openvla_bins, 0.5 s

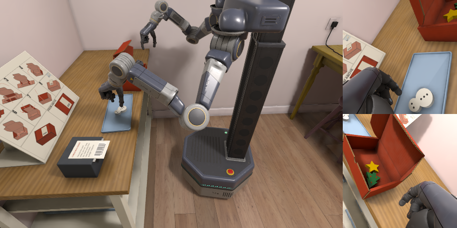R -143 -428 1180, 3 77 64, -87 34 -37, 39, tips 15 10 125, 15 84 126, 6 44 74, -10 41 66, -22 39 60. L -242 -54 826, 2 78 63, 79 37 -48, 27, tips 15 -18 124, 15 -76 125, 6 -43 74, -10 -40 66, -22 -39 59. Base. Camera 1310, -2 -78 -63

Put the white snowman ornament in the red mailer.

128 128 128 128 128 128 105 128 128 128 128 128 128 128 128 128 128 128 128 128 128 128 127 145 160 128 117 118 63 128 127 128 128 129 128 128 127 128 128 128 128 128 128 129 128 128 128
